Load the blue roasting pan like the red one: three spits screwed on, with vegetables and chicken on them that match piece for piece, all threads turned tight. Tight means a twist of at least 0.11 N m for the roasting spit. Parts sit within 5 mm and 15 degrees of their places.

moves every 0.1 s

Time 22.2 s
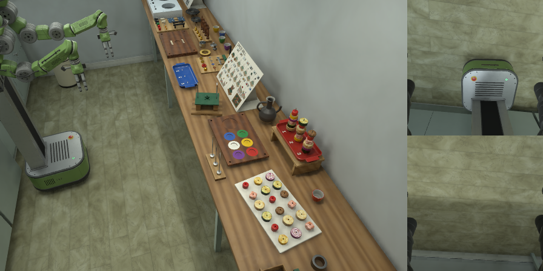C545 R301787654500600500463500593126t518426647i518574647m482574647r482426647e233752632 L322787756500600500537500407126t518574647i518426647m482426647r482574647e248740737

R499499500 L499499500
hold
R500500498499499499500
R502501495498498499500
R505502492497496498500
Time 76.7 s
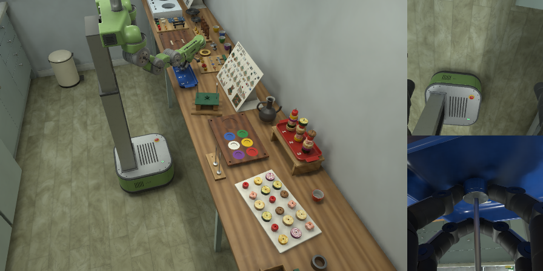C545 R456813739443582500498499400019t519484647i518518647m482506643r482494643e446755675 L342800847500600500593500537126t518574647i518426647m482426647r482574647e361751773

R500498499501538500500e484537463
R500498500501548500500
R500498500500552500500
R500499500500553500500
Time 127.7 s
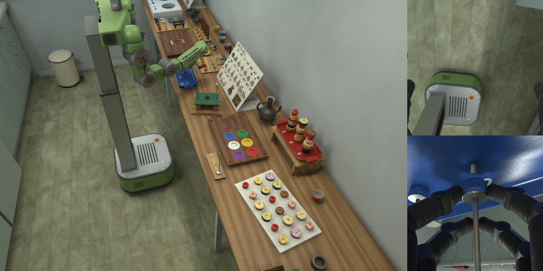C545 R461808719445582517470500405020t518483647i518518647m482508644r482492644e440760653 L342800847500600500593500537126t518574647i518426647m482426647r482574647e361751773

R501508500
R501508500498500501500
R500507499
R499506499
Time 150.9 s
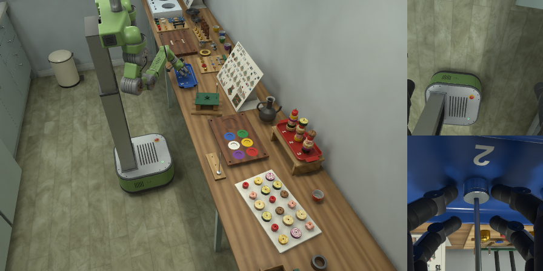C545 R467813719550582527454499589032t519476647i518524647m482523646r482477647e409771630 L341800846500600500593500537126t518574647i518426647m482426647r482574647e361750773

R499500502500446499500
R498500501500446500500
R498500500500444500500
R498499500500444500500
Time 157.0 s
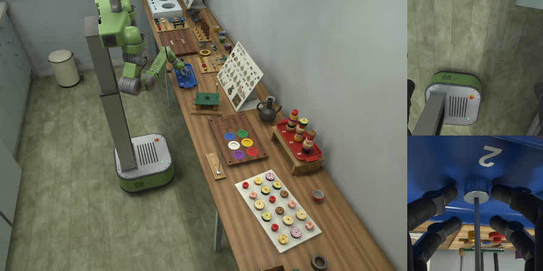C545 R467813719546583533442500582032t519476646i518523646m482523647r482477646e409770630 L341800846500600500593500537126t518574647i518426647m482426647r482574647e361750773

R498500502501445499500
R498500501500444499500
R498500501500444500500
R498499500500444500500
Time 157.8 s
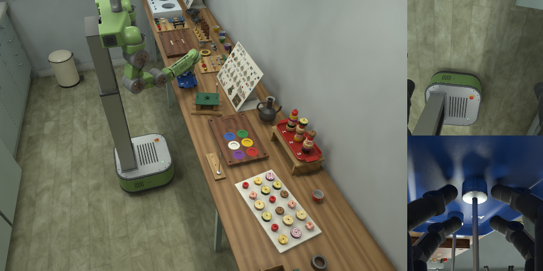C545 R463813720463582543423500436032t519476646i518523646m482523647r482477646e426768638 L342800847500600500593500537126t518574647i518426647m482426647r482574647e361750773

R498499497500445500500
R498499497500445500500
R499498497500447500500
R499498497500457500500t499500500
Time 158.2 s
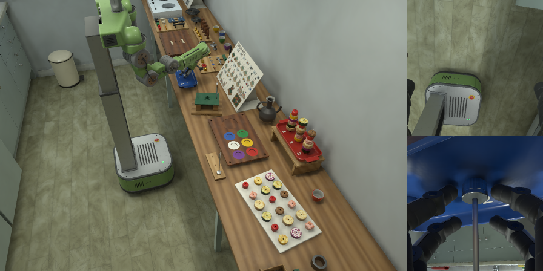C545 R461813718442582504492500400032t519476646i518523646m482523647r482477646e443756657 L342800847500600500593500537126t518574647i518426647m482426647r482574647e361750773

R499498498500469499500t499502500i500498500m500497500r500502500
R500498498500484499500t500507500i500492500m500492500r500508500
R500498498500495499500i500495500m500495500r500505500
Rt500504499i500493498m500493498r500507498
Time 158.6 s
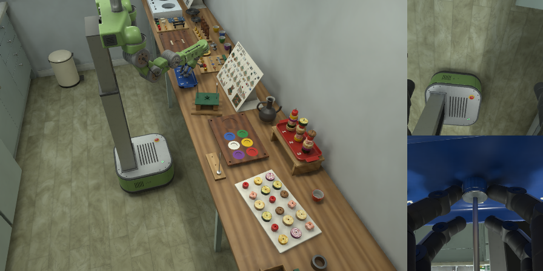C545 R462813717443582492514500401023t519481646i518520647m482518647r482482647e446752665 L342800847500600500593500537126t518574647i518426647m482426647r482574647e361750773

Rt500506497i500488495m500489495r500511495
Rt500509496i500484494m500486494r500514494
Ri500486495m500490496r500510496
Rt500509497i500487496m500496499r500504499
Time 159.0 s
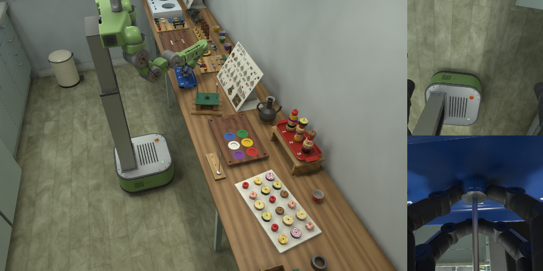C545 R462813717443582492513500401020t518482646i518518646m482507642r482493642e446752665 L342800847500600500593500537126t518574647i518426647m482426647r482574647e361750773

Rt500505499i500492498m500503502r500497502
Rt500504499i500494498m500504502r500496502
Ri500493498
R499499499500502500500
R499499499500511500500
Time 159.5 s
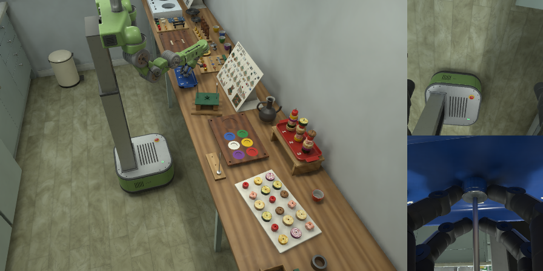C545 R462813717443582494510499401021t518482646i518519646m482510644r482490644e446752664 L342800847500600500593500537126t518574647i518426647m482426647r482574647e361750773

R499499499501523500500
R500499500501537500500
R500499501500548500500
R500499500500553500500i500492497
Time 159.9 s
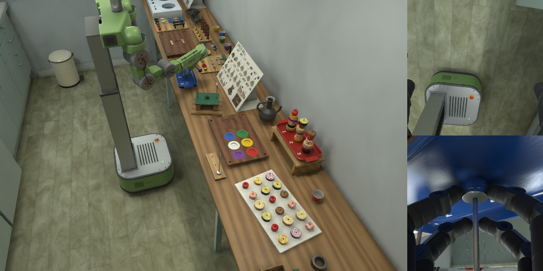C545 R462813719447582522461500408021t518482646i518519646m482510644r482489644e439760651 L342800847500600500593500537126t518574647i518426647m482426647r482574647e361750773

R499499501500553500500t500505498i500490496m500498499r500502499
R500500501500553500500t500504499i500493498m500500501r500500501
R501500501501553500500
R501499500501553500500i500492498m500501500
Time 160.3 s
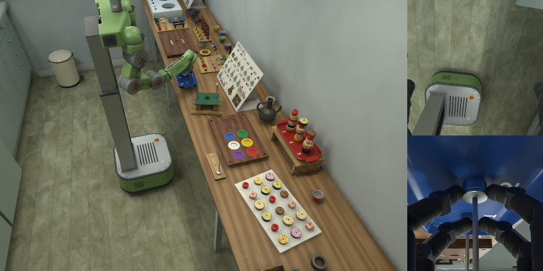C545 R464813720485583554404500473021t518482646i518518646m482510645r482489645e421769634 L341800847500600500593500537126t518574647i518426647m482426647r482574647e361750773

R501500500501553500500i500493498
R502500500501554500500
R502500499501554500500t500506498i500492498m500499500r500502499
R502500498500553500500t500507497i500490497m500497499r500503498
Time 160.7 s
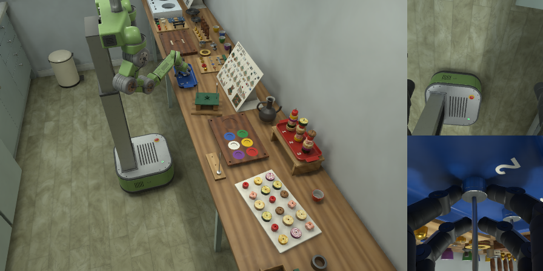C545 R466813720529582549414500551021t518481646i518518646m482510644r482490644e409771624 L341800847500600500593500537126t518574647i518426647m482426647r482574647e361750773

R502500498500553500500t500508497i500488496m500495499r500505498
R501500497500554500500t500509497i500487496m500495498r500505498
R501499497500555500500t500510496i500485495m500495498r500505498
R501499496500555500500t500511496m500495498r500505498
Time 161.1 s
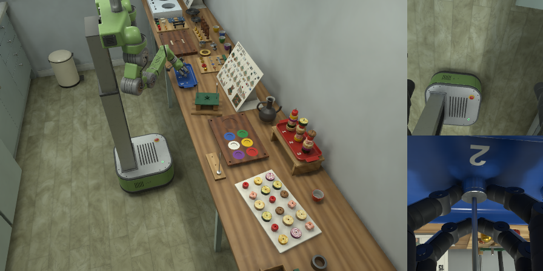C545 R467813718555582514476500597020t518482646i518517646m482507643r482493643e410768633 L342800847500600500593500537126t518574647i518426647m482426647r482574647e361750773

R500499496500553499500
R500499497500543499500i500485494
R500498497500531500500t500508497i500488496m500497498r500503498
R500498497500517501500t500503499i500496499m500499499r500501499
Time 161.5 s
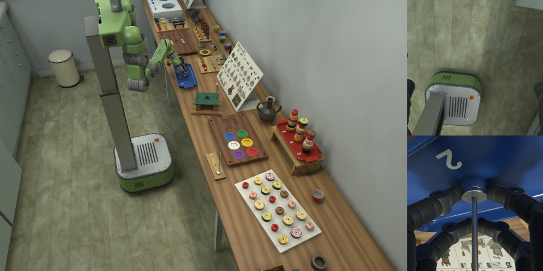C545 R467813717554582481532500595020t518482646i518517646m482506643r482493643e414762652 L342801847500600500593500537126t518574647i518426647m482426647r482574647e361750773

Rt500499500i500501500m500501500r500499500
R499499498501501500500t500499500i500501500m500501500r500499500
R499499498t500498500i500502500m500502501r500498501
Rm500503500r500497500
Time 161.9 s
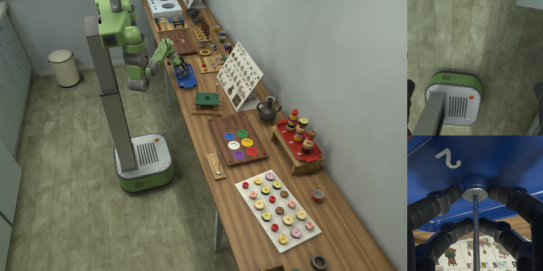C545 R467812716554582481534500594024t518480646i518520647m482508643r482492643e414761654 L342800847500600500593500537126t518574647i518426647m482426647r482574647e361750773

Rt500496500i500504500m500507501r500493501
Rt500498500m500511502r500489502
Ri500502500m500511503r500489503
Rm500508502r500492502
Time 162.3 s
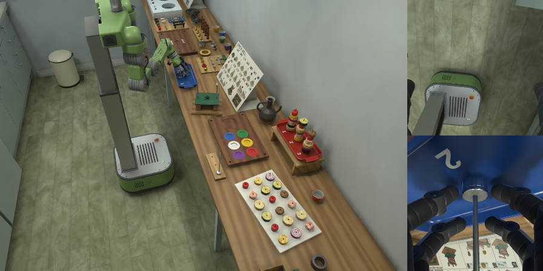C545 R467812717554582481534500594031t518477646i518523647m482518645r482482645e414761654 L342800847500600500593500537126t518574647i518426647m482426647r482574647e361750773

R500500499500498500500m500505501r500495501
R500500499500489500500t500499500m500503501r500497501
R500500500500477500500
R499500500500464500500
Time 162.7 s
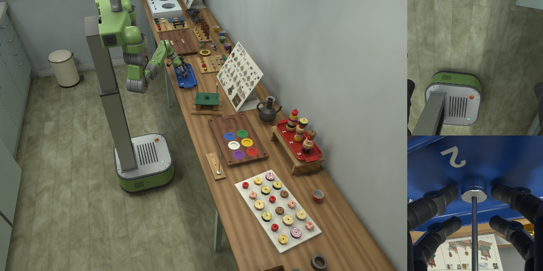C545 R467813717557582494511500599031t518476646i518523647m482523647r482477646e413763648 L342801847500600500593500537126t518574647i518426647m482426647r482574647e361750773

R499499500500453500500
R499499500500448500500
R499499500500447500500
R499500501500447500500
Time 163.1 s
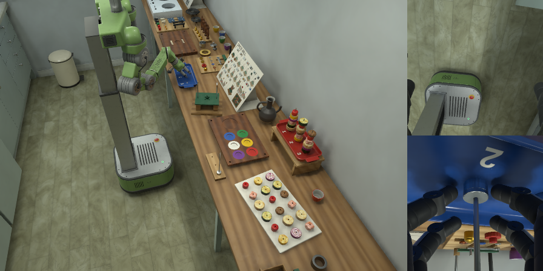C545 R466813719544583534439500579032t518476646i518523647m482523647r482477647e409768628 L341800846500600500593500537126t518574647i518426647m482426647r482574647e361750773

R499499502501447499500
R499500501501447499500
R498500500500447499500
R498500500500447500500
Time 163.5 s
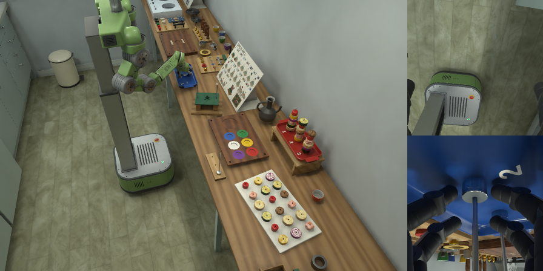C545 R465813720507582556401500513032t518476646i518523647m482523647r482477647e410769625 L341800847500600500593500537126t518574647i518426647m482426647r482574647e361750773

R498499500500447500500
R498499499500447500500
R497500498500446500500
R498499498500447501500
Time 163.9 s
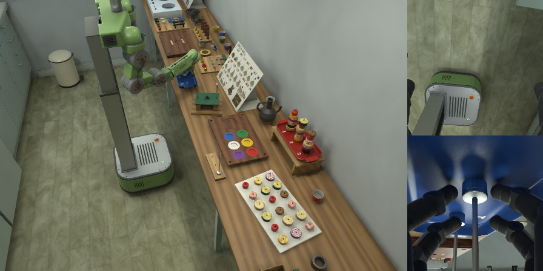C545 R463813720465582545421500438031t518476646i518523647m482523647r482477647e426766637 L342800847500600500593500537126t518574647i518426647m482426647r482574647e361750773

R498499498500447500500
R498498497500447500500
R499498497500449500500
R499498497500459499500
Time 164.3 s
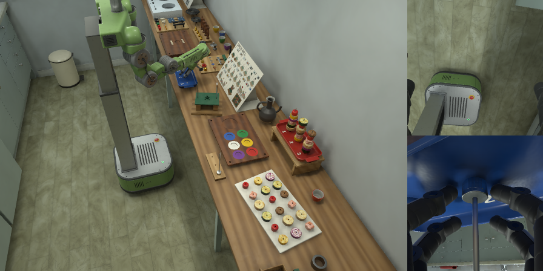C545 R462813718443581508486500401031t518476646i518523647m482523647r482477647e443756656 L342800847500600500593500537126t518574647i518426647m482426647r482574647e361750773

R500498498500471499500t500502500i500497500m500497500r500503500
R500498498500484499500t500508500i500491500m500492500r500508500
R499498498t500504500i500498500m500498500r500502500
Rt500504499i500493498m500494498r500506498
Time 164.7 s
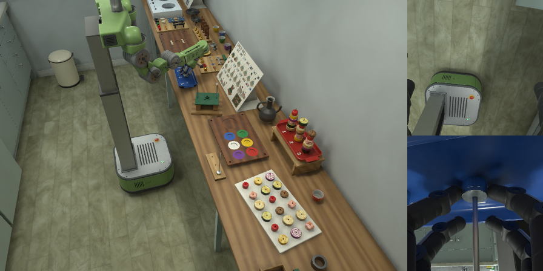C545 R461813717443582496507500400023t519481647i518519647m482519647r482481647e446752663 L342800847500600500593500537126t518574647i518426647m482426647r482574647e361750773

Rt500506497i500488495m500490496r500510496
Rt500508496i500487494m500488495r500512495
Rt500508497
Rt500510497i500486495m500493498r500506498
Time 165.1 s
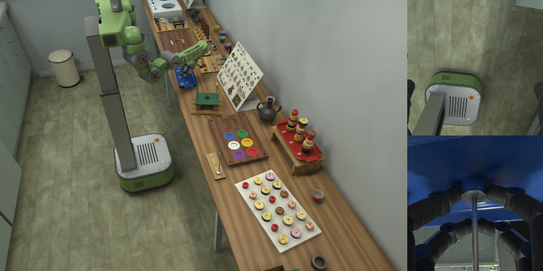C545 R461813717443582496506499400020t519482646i518517646m482508642r482492642e446752663 L342800847500600500593500537126t518574647i518426647m482426647r482574647e361750773

hold
Ri500485495r500504499
hold
R500498499500502500500t500510496i500484494m500496498
R500498500500511500500r500504498
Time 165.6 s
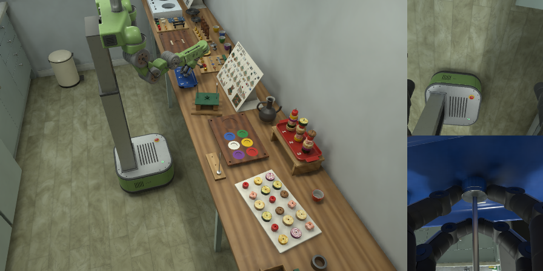C545 R461813718443582498503499400020t519482646i518518646m482506642r482493642e446752663 L342800847500600500593500537126t518574647i518426647m482426647r482574647e361750773

R500499500501523500500
R500499500501537499500
R500499500500548500500
R500499501500553500500
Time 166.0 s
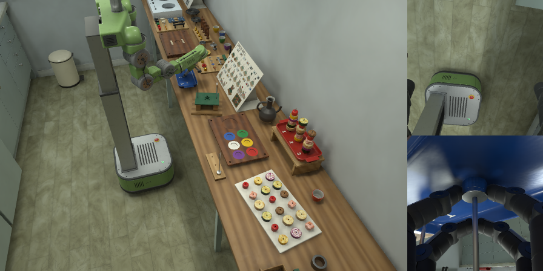C545 R462813719452582530447500415019t518483646i518518646m482506642r482493642e438760650 L342800847500600500593500537126t518574647i518426647m482426647r482574647e361750773

R501499501500553500500
R501499500500553500500
R502499500501553500500
R502499500501553500500
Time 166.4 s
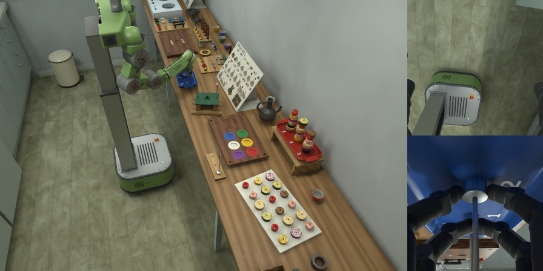C545 R464813720488582555402500479019t518483646i518518646m482506642r482493642e419768633 L341800847500600500593500537126t518574647i518426647m482426647r482574647e361750773

R502499499500553500500
R502499498500554500500
R502499498501552500500
R501499498501542499500
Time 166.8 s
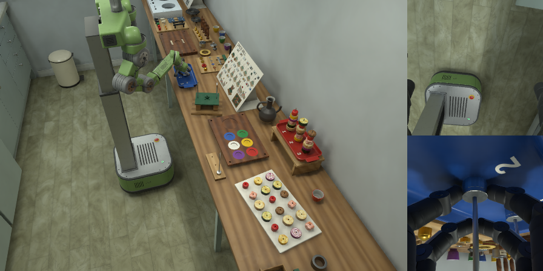C545 R466813720530582548415500553020t519482646i518518646m482506642r482493642e408768624 L342800847500600500593500537126t518574647i518426647m482426647r482574647e361750773

R501498498500531499500
R500498499500517500500
R500499499
hold
